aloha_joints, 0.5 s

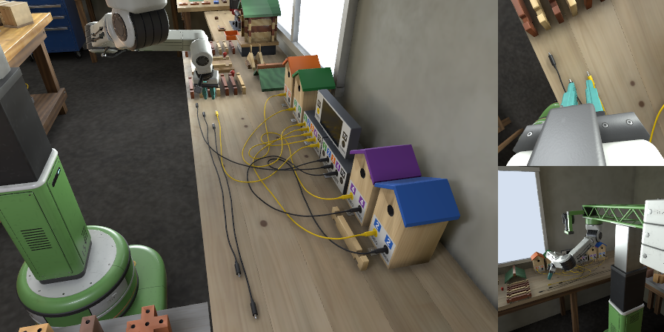R joints -124 73 106 119 -43 -79 -78, 513 390 97, 10 41 -91, 97 -24 0, 21. Torso joints 527. Base. Camera 422 -940 712, 15 79 -60, 98 -19 0
[-2.157, 1.276, 1.847, 2.069, -0.754, -1.372, -1.361, 0.22, 0.527, 0.000, 0.000, 0.000]

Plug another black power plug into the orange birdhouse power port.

[-2.211, 1.256, 1.826, 1.806, -0.776, -1.276, -1.322, 0.22, 0.527, 0.000, 0.000, 0.000]
